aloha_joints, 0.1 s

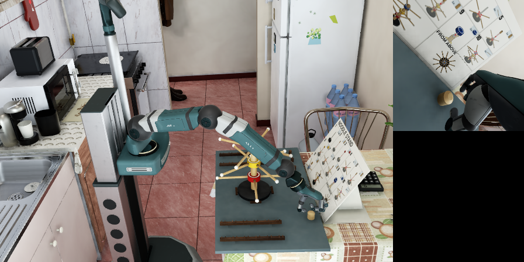R joints 15 68 61 13 -17, 780 -189 54, -1 -18 -98, 100 -3 0, 27, tips 16 18 107, 16 76 108, 6 43 74. Torso joints 637. Base. Camera 531 -1474 1192, -13 86 -50, 99 11 -8
[0.263, 1.188, 1.059, 0.229, -0.295, 0.28, 0.016, 0.018, 0.107, 0.016, 0.076, 0.108, 0.006, 0.043, 0.074, 0.637, 0.000, 0.000, 0.000]

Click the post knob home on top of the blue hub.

[0.252, 1.221, 1.055, 0.199, -0.292, 0.28, 0.016, 0.017, 0.107, 0.016, 0.076, 0.108, 0.006, 0.044, 0.074, 0.637, 0.000, 0.000, 0.000]
